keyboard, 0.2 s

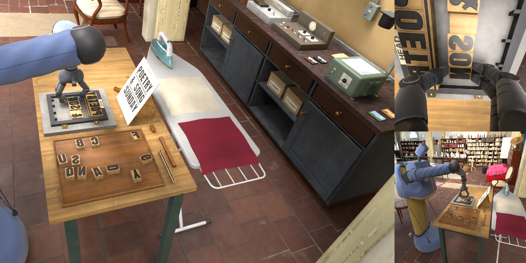R -434 1007 1298, -1 100 3, -92 0 -39, 50, tips 0 -37 176, 15 35 178, -15 36 178. Base. Camera 1917, 12 64 76, 98 -18 0

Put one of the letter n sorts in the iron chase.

> r1 z3
